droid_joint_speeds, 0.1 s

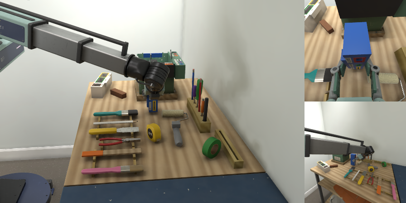R joints 26 78 182 153 45 -101 -116, 749 -166 85, 0 77 -64, 100 0 0, 44. Torso joints 691. Base. Camera 644 -1293 560, 8 91 -41, 100 -9 0

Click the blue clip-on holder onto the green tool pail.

[-0.06, 0.23, -0.022, -0.021, -0.06, -0.11, 0.04, 0.64, 0.000, 0.000, 0.000, 0.00]
